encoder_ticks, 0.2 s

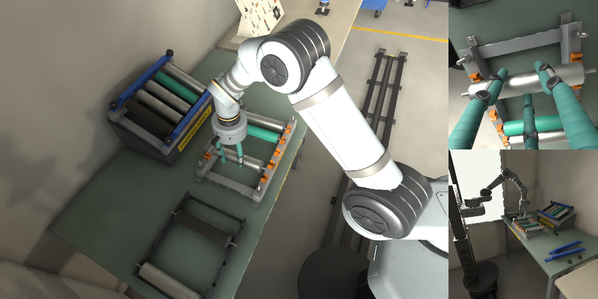R joints -25 43 44 97 -12 46 30, 579 -61 111, 0 0 -100, 87 50 0, 56. Torso joints 866. Base. Camera 329 341 799, 35 -49 -80, -88 -47 -10
1767,2540,2546,3154,1911,2566,2386,56,866,0,0,2048

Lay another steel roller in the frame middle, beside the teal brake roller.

1832,2537,2556,3125,1901,2587,2322,47,866,0,0,2048
